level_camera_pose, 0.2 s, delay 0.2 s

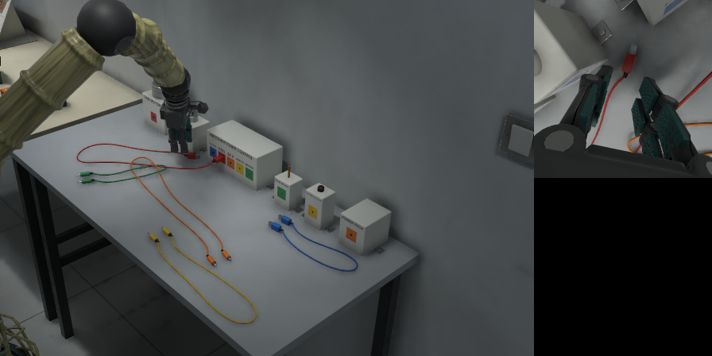R -235 945 1721, 0 97 25, -15 25 -96, 37. Base. Camera 1005, 1 53 85, 100 -2 0
R441736680500597525485525404037 B500500500

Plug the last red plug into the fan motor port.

R439740680500595532485532406015
